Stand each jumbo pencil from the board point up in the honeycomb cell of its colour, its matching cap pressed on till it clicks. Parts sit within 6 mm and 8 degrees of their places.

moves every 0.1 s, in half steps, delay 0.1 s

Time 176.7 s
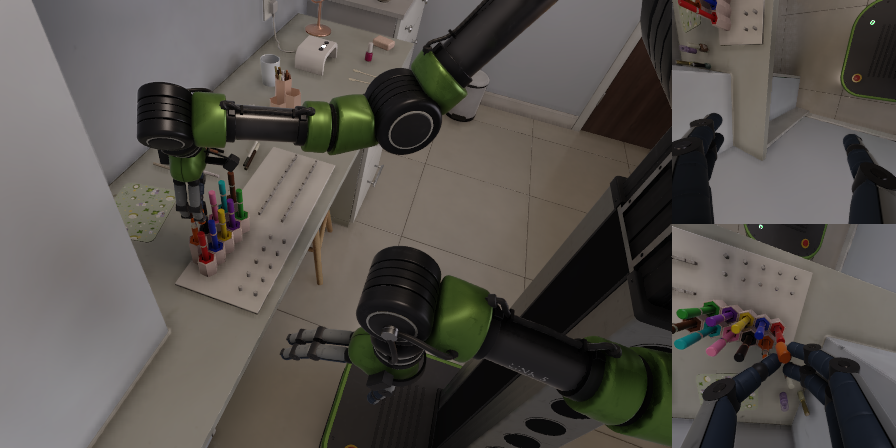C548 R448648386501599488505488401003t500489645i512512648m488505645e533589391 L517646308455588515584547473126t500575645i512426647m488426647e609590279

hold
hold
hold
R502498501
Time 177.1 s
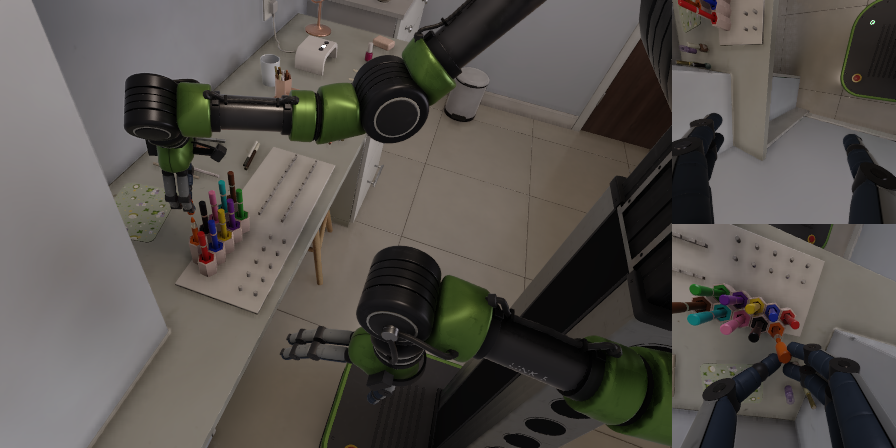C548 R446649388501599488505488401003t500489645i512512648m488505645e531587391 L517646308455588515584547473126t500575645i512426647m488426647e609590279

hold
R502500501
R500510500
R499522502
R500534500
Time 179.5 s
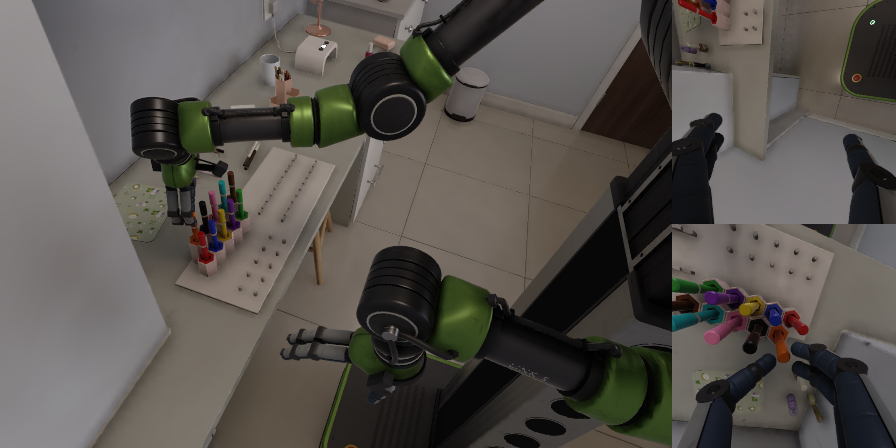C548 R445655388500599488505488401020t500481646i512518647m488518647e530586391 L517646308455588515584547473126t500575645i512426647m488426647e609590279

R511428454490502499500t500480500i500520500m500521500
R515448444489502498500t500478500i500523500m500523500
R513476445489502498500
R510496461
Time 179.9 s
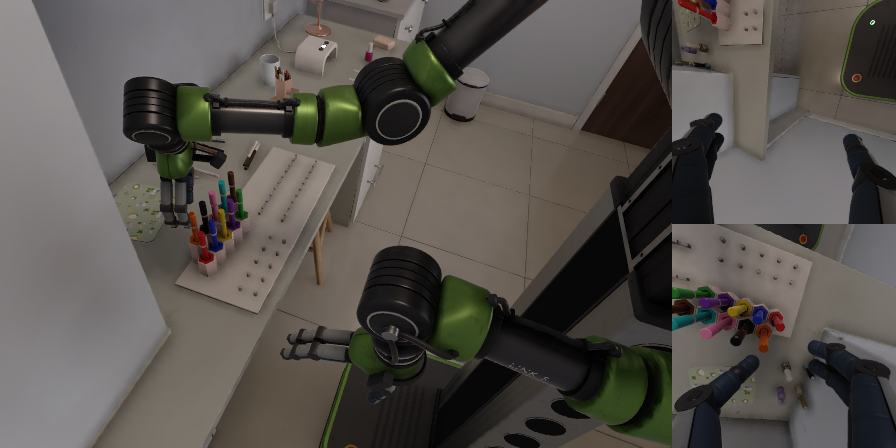C548 R447648381501599483504483402064t500459646i512540647m488540647e532587390 L517646308455588515584547473126t500575645i512426647m488426647e609590279

hold
hold
R503498497499500502500
R503498500
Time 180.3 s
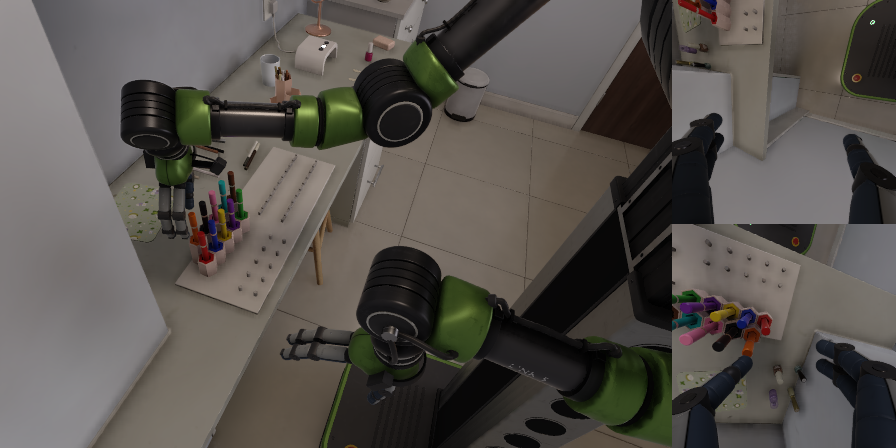C548 R447648378501598481504481402070t500456646i512543647m488543647e532587389 L517646308455588515584547473126t500575645i512426647m488426647e609590279

hold
hold
R502504501
R503512500
R503522500
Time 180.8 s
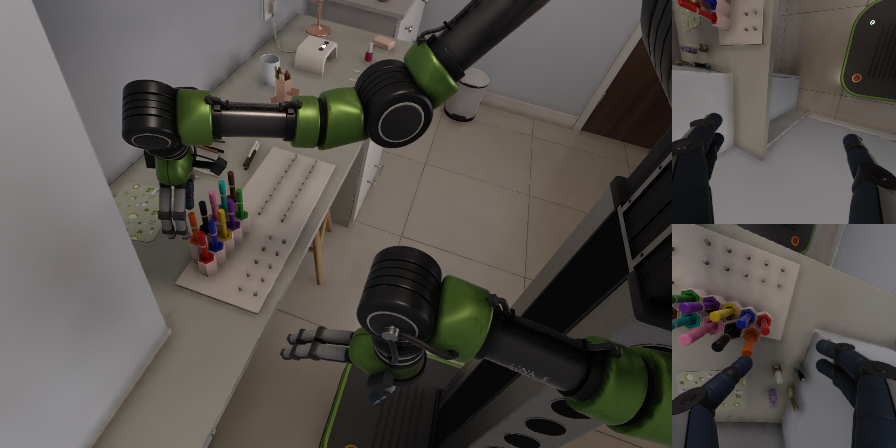C548 R447649378500598481504481402070t500456646i512543647m488543647e532587389 L517646308455588515584547473126t500575645i512426647m488426647e609590279

R503530500
R506540500
R508544499
R510540501
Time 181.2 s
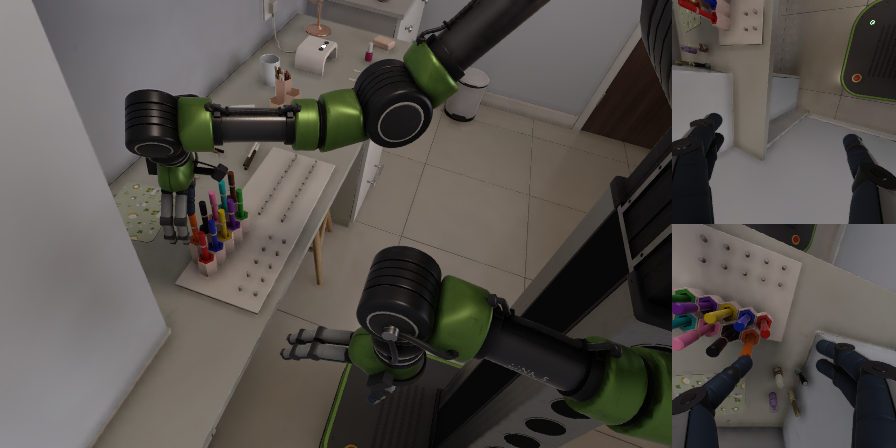C548 R447652378500598481504481402068t500458645i512543647m488543647e532587389 L517646308455588515584547473126t500575645i512426647m488426647e609590279

Rt500497501
Rt500495501
Rt500493502
R506532500493500496500t500492502
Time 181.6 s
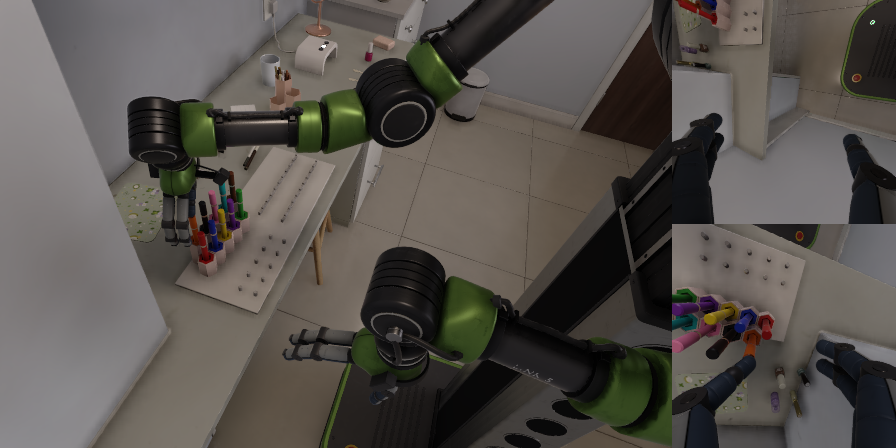C548 R447653378499599484504484401065t500461644i512543647m488543647e532587388 L517646308455588515584547473126t500575645i512426647m488426647e609590279

Rt500491502
Rt500490503
R508530499t500489503
Rt500489502
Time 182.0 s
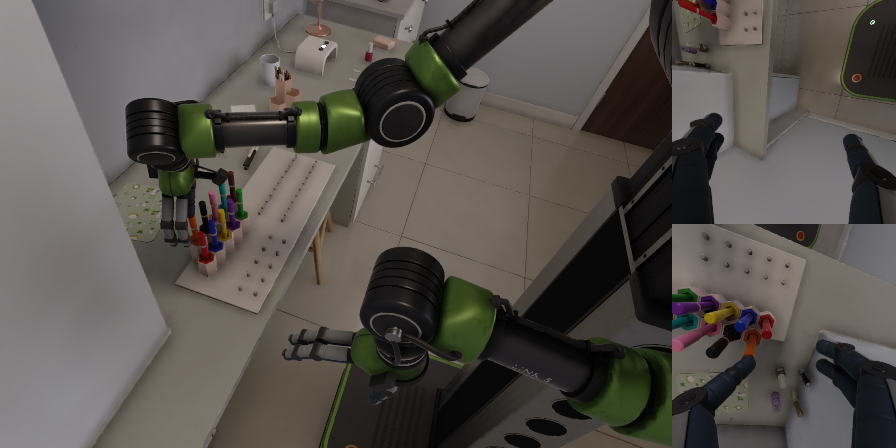C548 R447653378499599485503485401067t500459645i512543647m488543647e531586388 L517646308455588515584547473126t500575645i512426647m488426647e609590279

hold
R507516501t500492501
R503486503
R510470519
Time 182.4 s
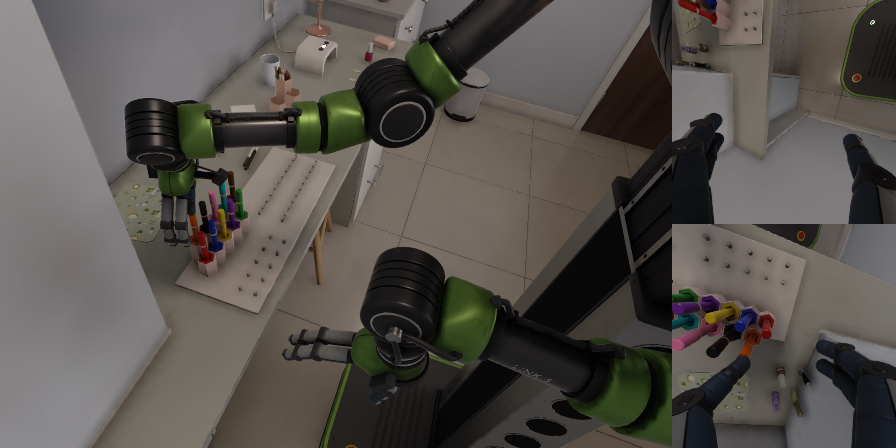C548 R447653378500599485503485401073t500453646i512543647m488543647e532587388 L517646308455588515584547473126t500575645i512426647m488426647e609590279

R519466551t500497501
R525474562t500502500
R525492551t500506499
R517508526t500506499
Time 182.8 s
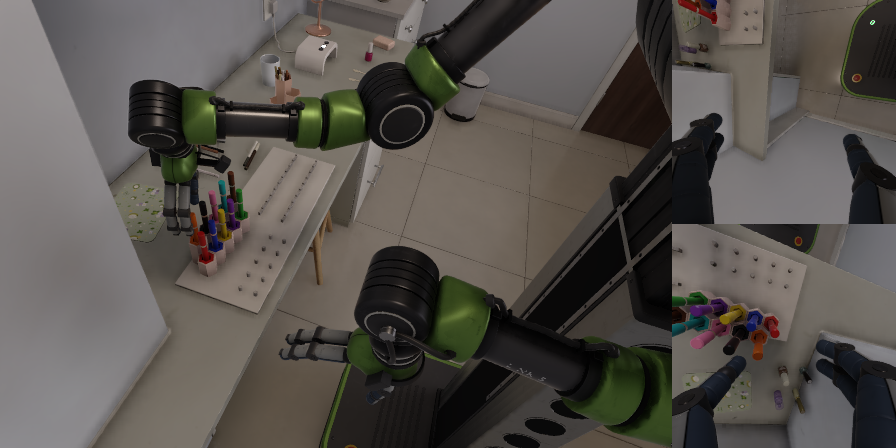C548 R449649384501598481503481402076t500450646i512543647m488543647e536591392 L516646308455588515584547473126t500575645i512426647m488426647e609590279

R509522511
R504534501
R506546500t500501500
R507544498
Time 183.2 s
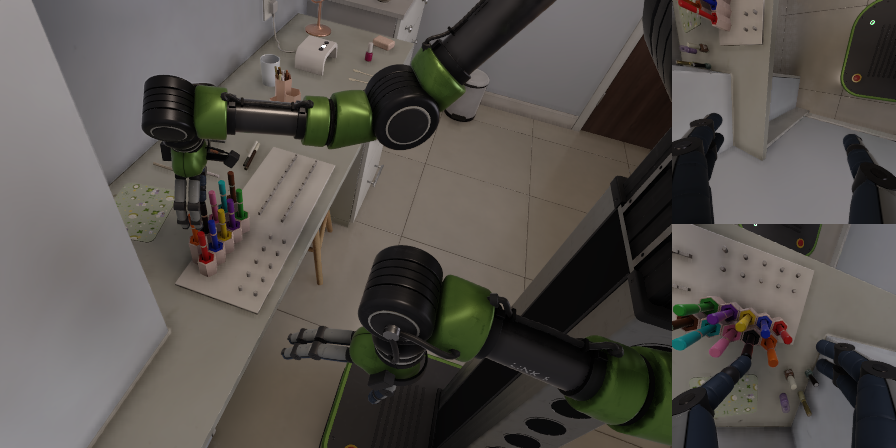C548 R451652386500598481503481402070t500456645i512543647m488543647e536591393 L517646308455588515584547473126t500575645i512426647m488426647e609590279

hold
hold
R507534498t500496502
Rt500495502
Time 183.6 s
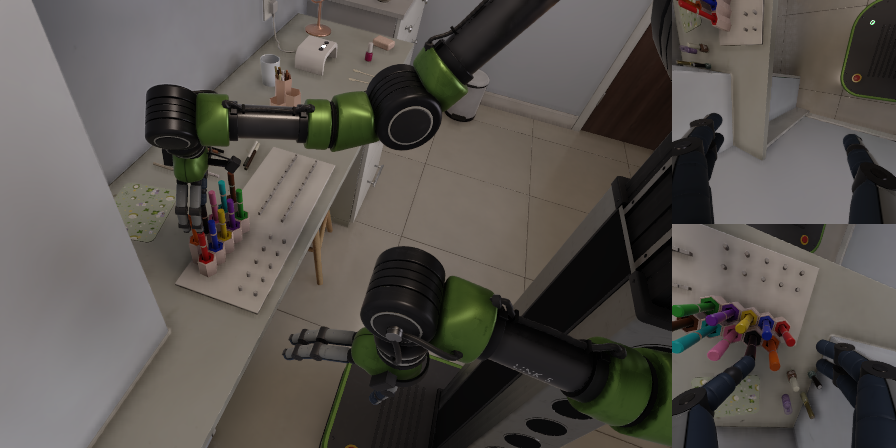C548 R451653386499599484503484401066t500460644i512543647m488543647e536591392 L518646308455588515584547473126t500575645i512426647m488426647e609590279

Rt500494502
Rt500493503
R506514500t500492503
R502484501t500491503
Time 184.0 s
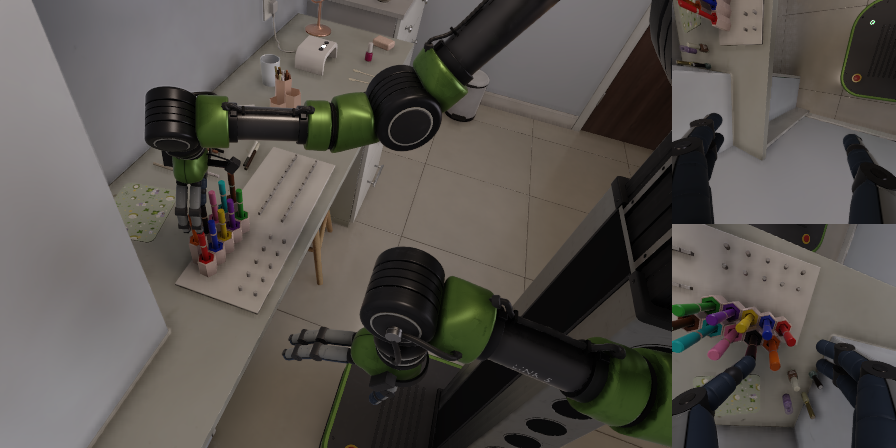C548 R451653386499599485503485401067t500459645i512543647m488543647e536591392 L517646308455588515584547473126t500575645i512426647m488426647e609590279

R505468518
R516466549t500494501
R522474559t500500499
R525492548t500504499
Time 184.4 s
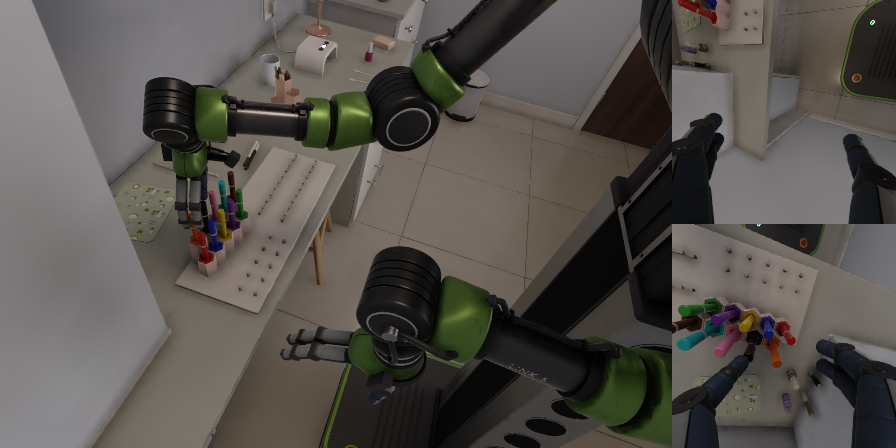C548 R452650391501598481503481402075t500451647i512543647m488543647e538593394 L516646308456588515584547473126t500575645i512426647m488426647e609591279

R517508526t500505499
R508522509
R504534501
R506546500
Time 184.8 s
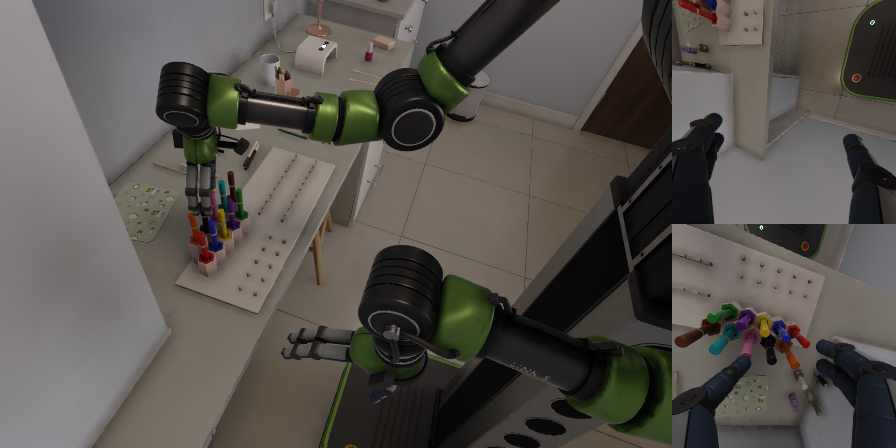C548 R454651394501598481503481402071t500455646i512543647m488543647e540594396 L517646308455588515584547473126t500575645i512426647m488426647e609590279

R507544498
R510540498t500499500
hold
Rt500495502
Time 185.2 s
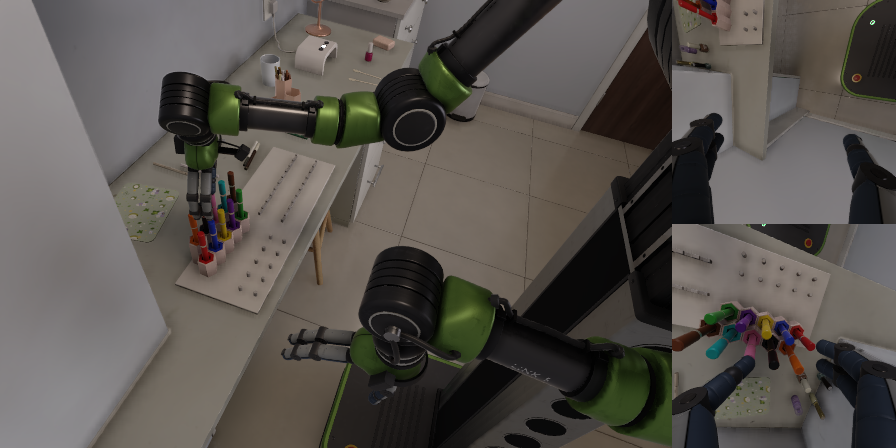C548 R454653394499599484503484401065t500461644i512543647m488543647e540594395 L518646308455588515584547473126t500575645i512426647m488426647e609590279

Rt500493502
Rt500492502
Rt500491502
R506514500t500490503
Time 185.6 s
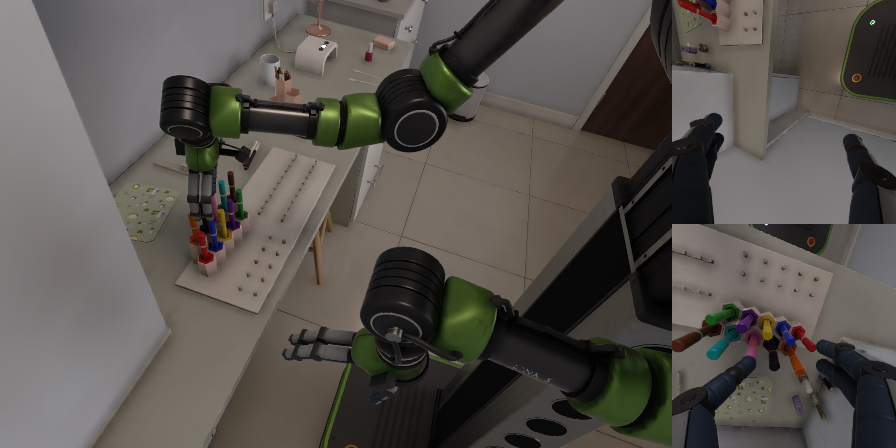C548 R454653394499599485503485401065t500460644i512543647m488543647e540594395 L517646308455588515584547473126t500575645i512426647m488426647e609590279

R502484501t500490503
R507468519t500490502
R518466550
R524474561t500500499
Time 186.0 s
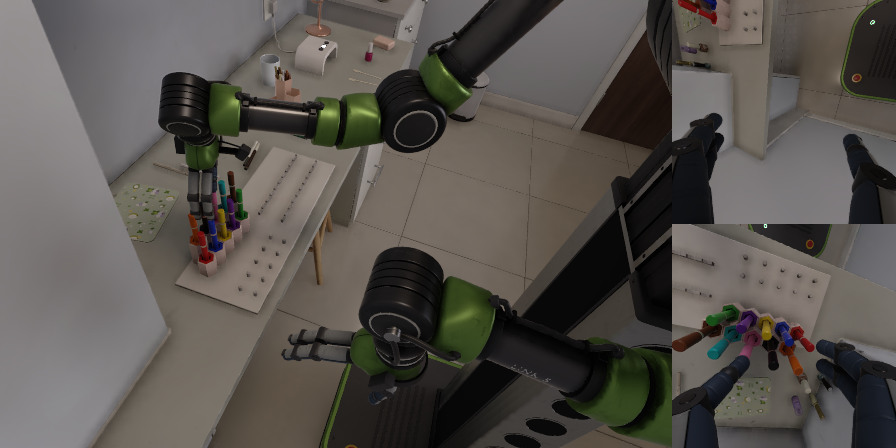C548 R455651396501598482503482402076t500450647i512543647m488543647e541595396 L517646308455588515584547473126t500575645i512426647m488426647e609591279

R525490548t500505499
R517508526t500506499
R508522509
R504536501
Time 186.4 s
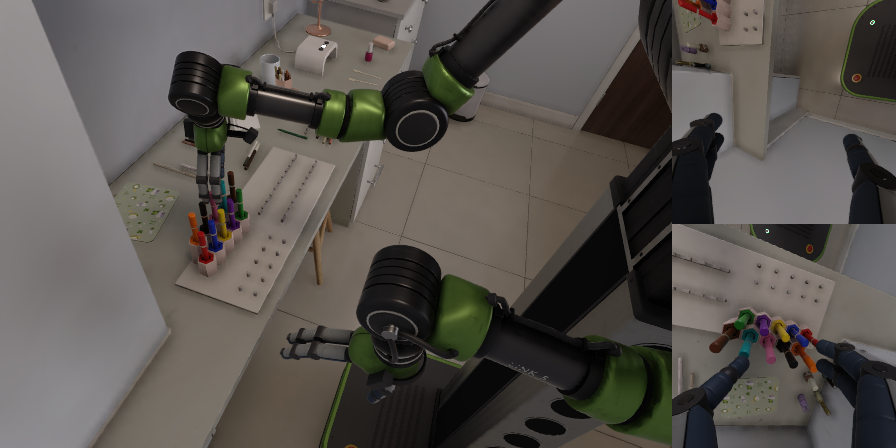C548 R458650402501598481504481402071t500455645i512543647m488543647e544596399 L517646308455588514584547473126t500575645i512426647m488426647e609590279

R506546500
R507544498
R510540498
hold
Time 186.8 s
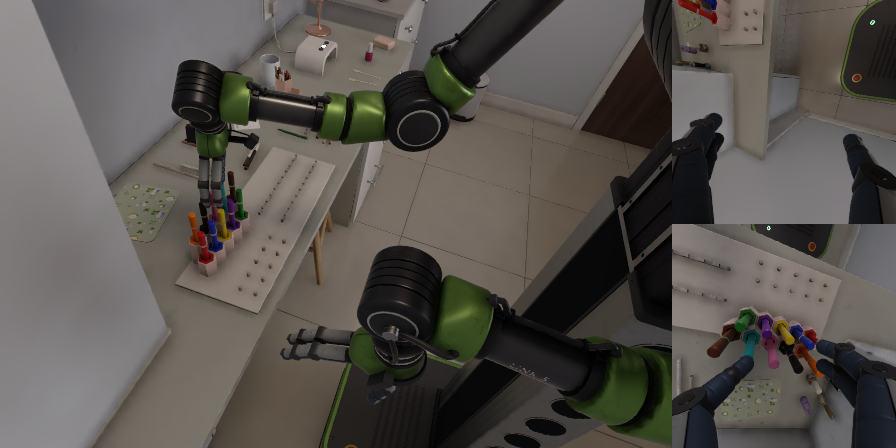C548 R457653402500598482503482402066t500460644i512543647m488543647e544596399 L517646308455588515584547473126t500575645i512426647m488426647e609590279

Rt500493502
Rt500492503
R507532498t500490503
Rt500489503
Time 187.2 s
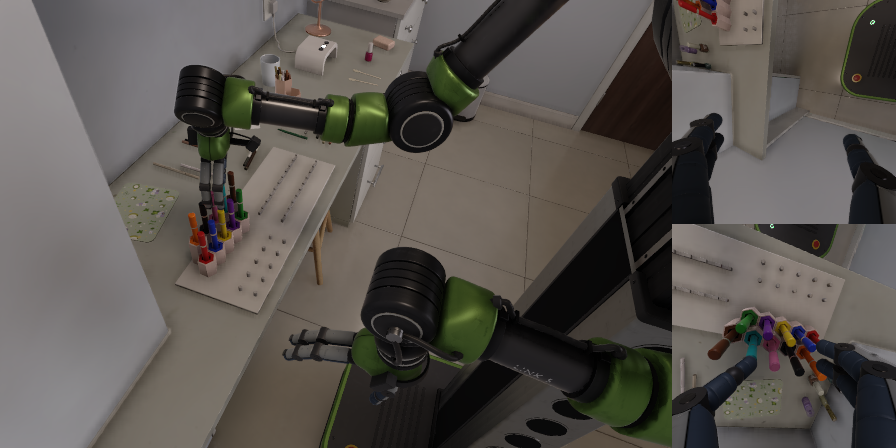C548 R458653402499599485503485401064t500462644i512543647m488543647e544596398 L517646308455588515584547473126t500575645i512426647m488426647e609590279

Rt500488503
Rt500488503
R507530498t500488502
R503504500
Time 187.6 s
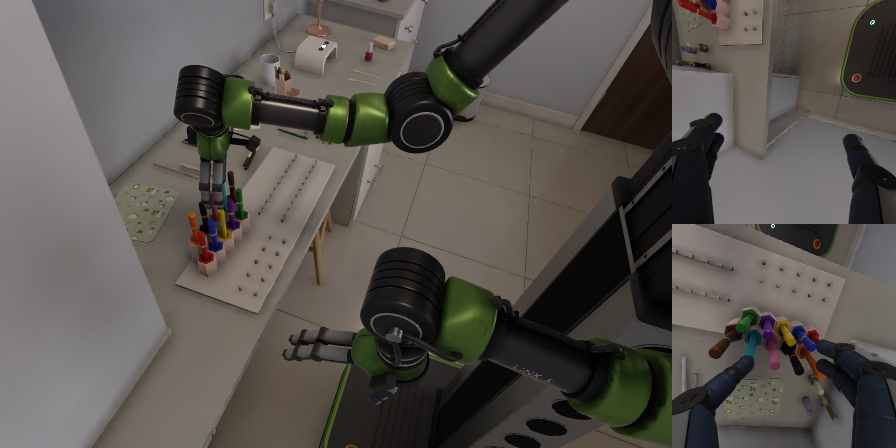C548 R458653402499599485503485401070t500456646i512543647m488543647e544596398 L518646308455588515584547473126t500575645i512426647m488426647e609590279

R502476507
R511468533
R522470559t500497500
R525484556t500504499
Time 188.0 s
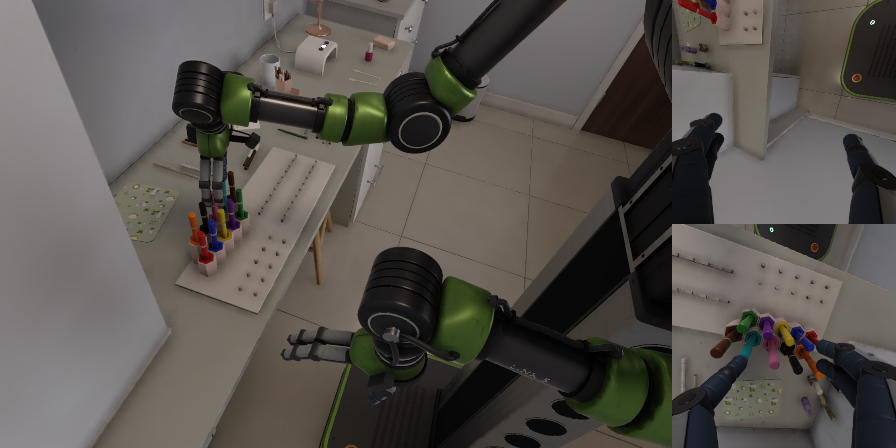C548 R458650405501598482503482402078t500448647i512543647m488543647e545597400 L516646308456588515584547473126t500575645i512426647m488426647e609591279

R521502537t500507499
R512516516t500506499
R507528504
R506542500
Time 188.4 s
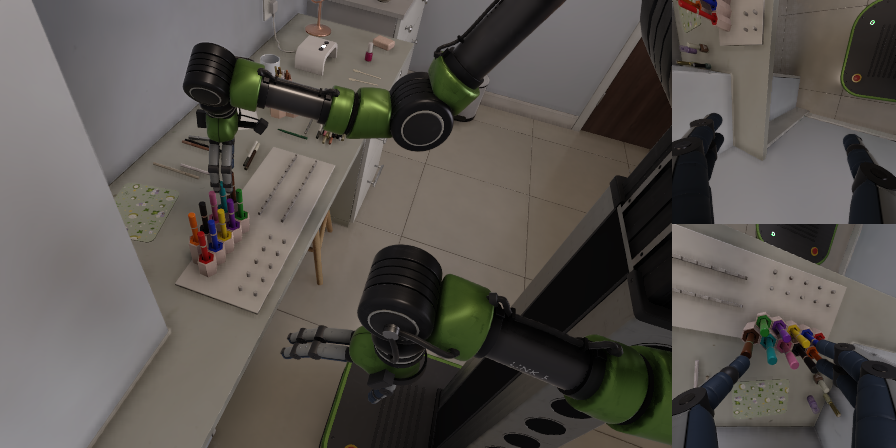C548 R461651410501598481503481402071t500455646i512543647m488543647e547598402 L517645308455588514584547473126t500575645i512426647m488426647e609590279

R507548498t500501500
R508542497
R510540495
hold
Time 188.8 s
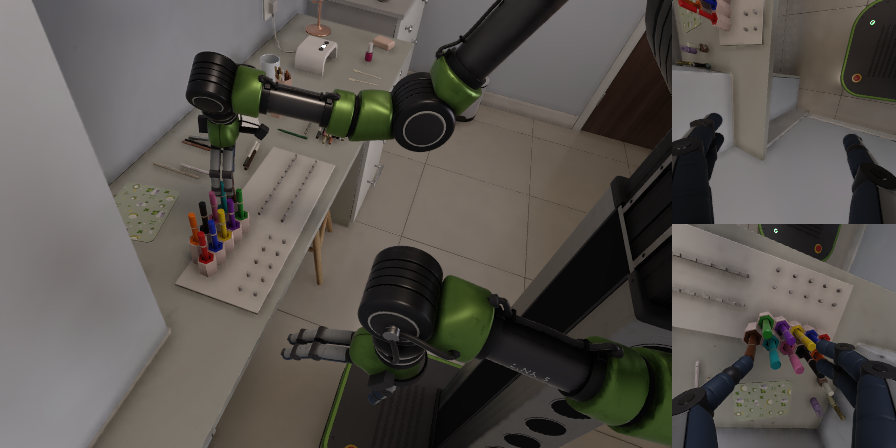C548 R461653410499599484503484401068t500458644i512543647m488543647e548598401 L517646308455588515584547473126t500575645i512426647m488426647e609590279

Rt500497502
hold
Rt500496503
R507530495
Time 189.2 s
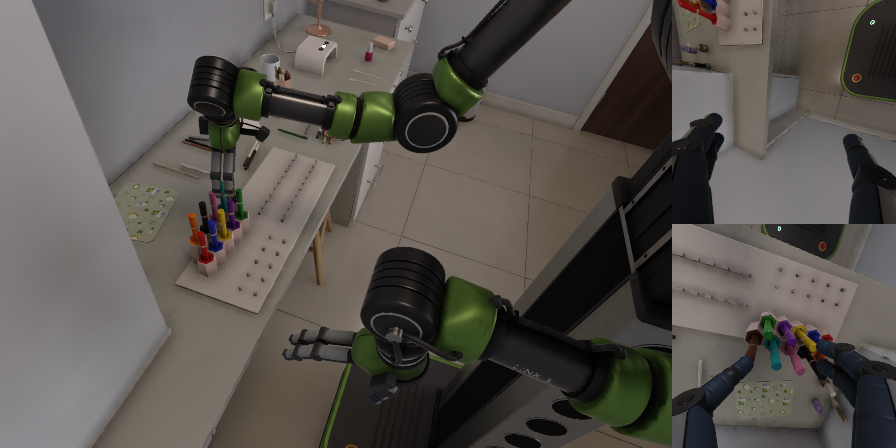C548 R461653410499599486503486401068t500458644i512543647m488543647e548598401 L517646308455588515584547473126t500575645i512426647m488426647e609590279

R505504497
R505476494t500496502
R518468473
R532474454
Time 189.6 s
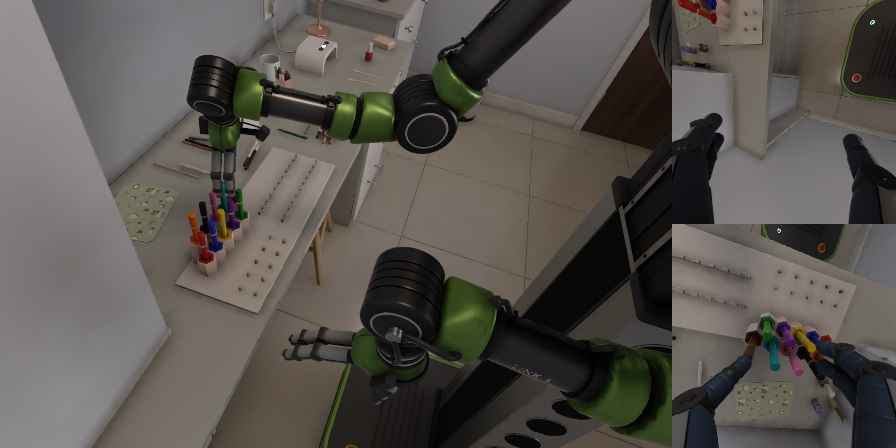C548 R462652410500599484503484401072t500454646i512543647m488543647e548599401 L517646308455588515584547473126t500575645i512426647m488426647e609591279

R536506452t500502500
R530542465t500503499
R517558483
R505556494
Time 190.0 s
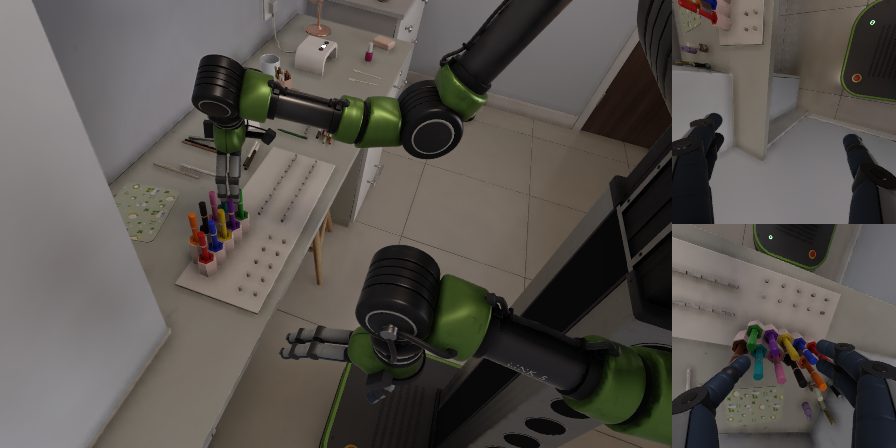C548 R466653403500598481503481402071t500455646i512543647m488543647e552600400 L517646308455588515584547473126t500575645i512426647m488426647e609590279

R504554498
R506550500
R510540498
R511538496
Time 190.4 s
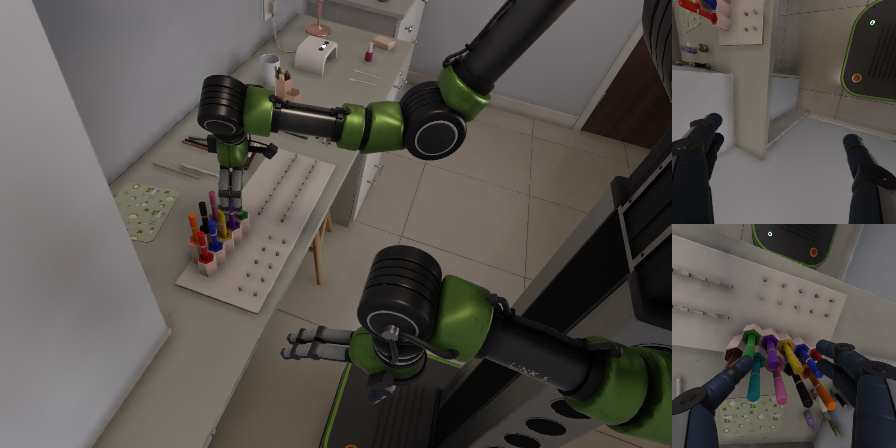C548 R466659403500598482503482402067t500459645i512543647m488543647e552600399 L517646308455588515584547473126t500575645i512426647m488426647e609590279

Rt500495502
Rt500492502
Rt500491502
Rt500489502
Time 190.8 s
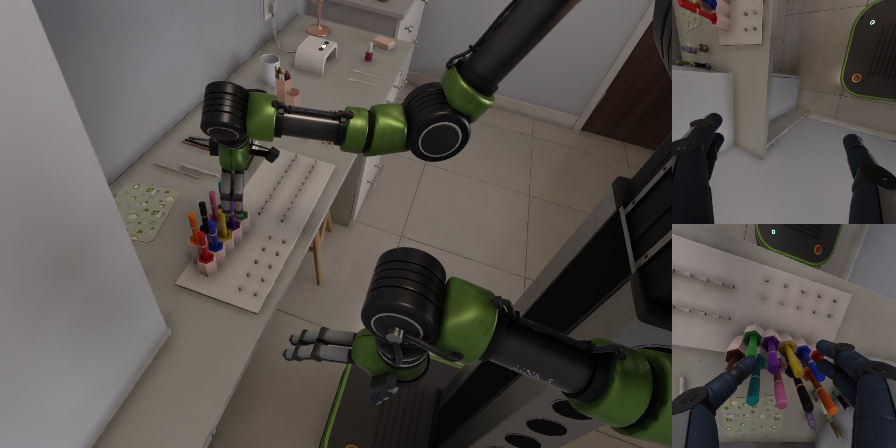C548 R466660403499599485503485401064t500462644i512543647m488543647e553600399 L518646308455588515584547473126t500575645i512426647m488426647e609590279

Rt500488503
Rt500487503
R506518500t500487503
R502488501t500488502
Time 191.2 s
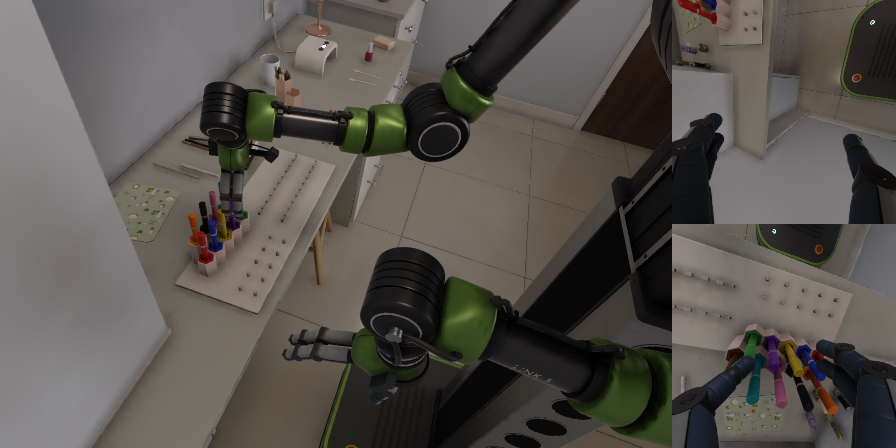C548 R466659403499599485503485401071t500455646i512543647m488543647e553600399 L518646308455588515584547473126t500575645i512426647m488426647e609590279

R495470488
R480468459
R474474445t500500499
R481490449t500507499
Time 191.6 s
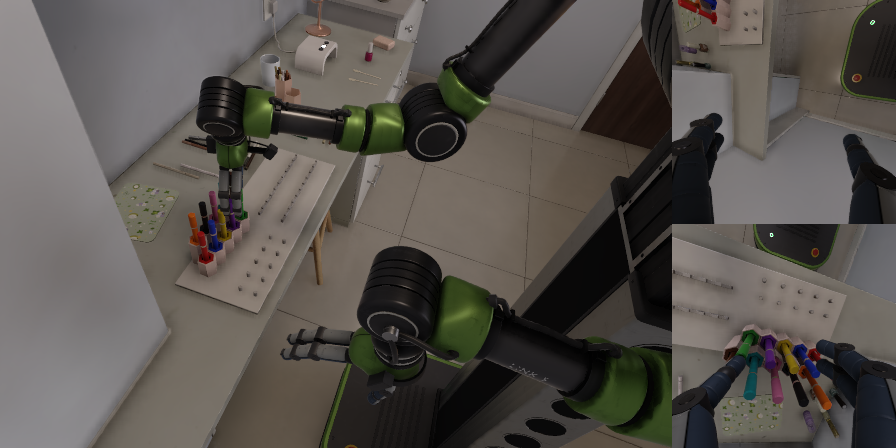C548 R465656400501598482503482402079t500447647i512543647m488543647e550600398 L517646309455588514584547473126t500575645i512426647m488426647e609591279

R492506469t500508499
R501520487
R503532497
R506544500
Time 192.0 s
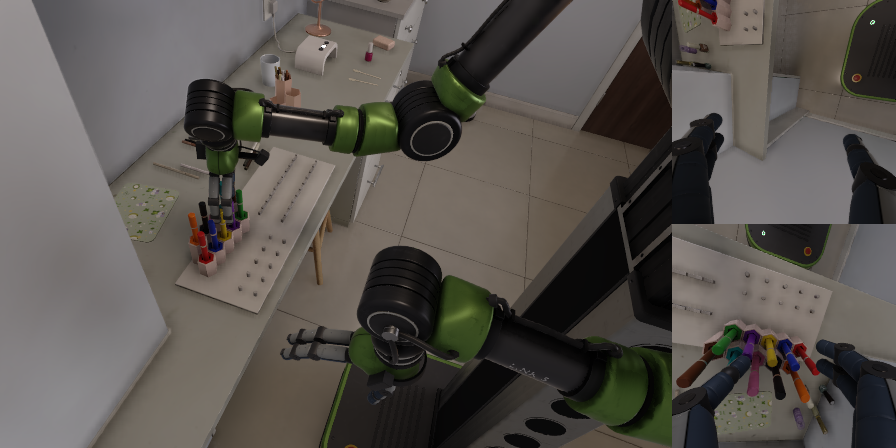C548 R463657395501598481503481402071t500455646i512543647m488543647e549599397 L517646308455588515584547473126t500575645i512426647m488426647e609590279

R506544500
hold
R508536497
Rt500496502
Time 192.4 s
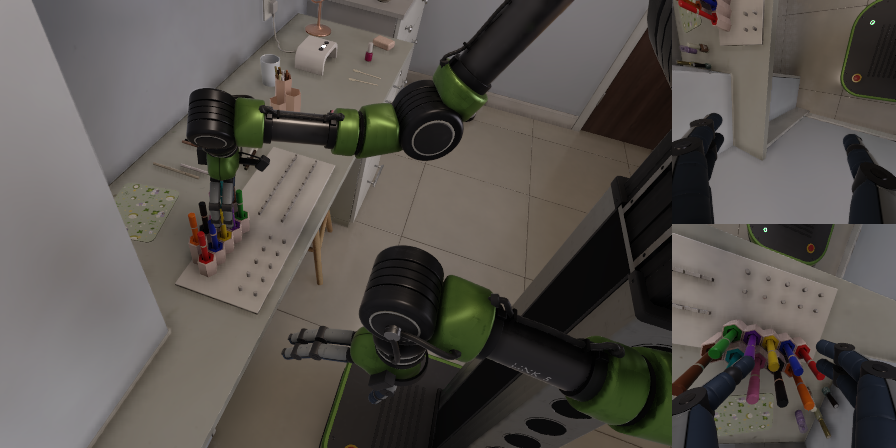C548 R463659395499599484503484401066t500460644i512543647m488543647e549598396 L517646308455588515584547473126t500575645i512426647m488426647e609590279

Rt500494502
hold
Rt500493502
R506518500t500492502
